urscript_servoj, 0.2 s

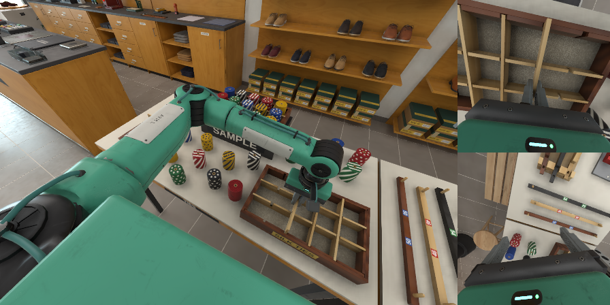R joints 103 47 -92 66 -85 101 -93, 703 -422 262, 0 1 -100, -92 -40 0, 110. L joints 85 12 -95 107 85 -86 -89, 444 -57 56, -3 0 -100, 9 100 0, 5. Torso joints 613. Base. Camera 127 32 563, 61 29 -74, 43 -90 0
servoj([1.8060, 0.8148, -1.5972, 1.1572, -1.4755, 1.7649, -1.6302]) # right
rq_move(0) # right
servoj([1.4833, 0.2078, -1.6610, 1.8743, 1.4791, -1.4933, -1.5548]) # left
rq_move(243) # left
set_torso([0.613])
set_base([0.000, 0.000, 0.0000])

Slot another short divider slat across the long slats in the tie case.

servoj([1.4704, 0.2095, -1.6744, 1.8809, 1.4502, -1.4806, -1.5466]) # left
rq_move(254) # left
set_base([0.000, 0.000, 0.0002])
